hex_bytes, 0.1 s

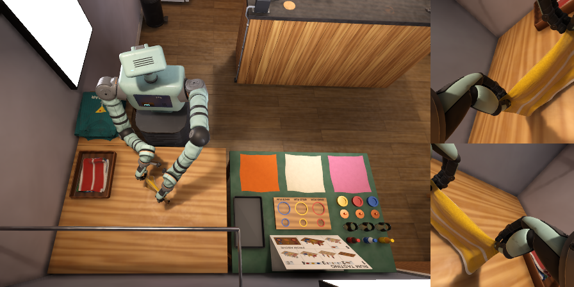R -352 1349 321, 8 99 -7, -70 0 -71, 0, tips 14 37 102, 18 49 104, 4 49 104. L -233 1349 205, 7 99 -8, 70 0 71, 1, tips 14 -35 103, 17 -48 105, 4 -49 105. Base. Camera 1495, 4 93 37, 100 -4 0

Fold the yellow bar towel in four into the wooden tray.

8637A37E880A8177E8FFF80080080080080080080080080079F8747E67F57E67D9FFF8008008007FB80D7FB800800800800800800
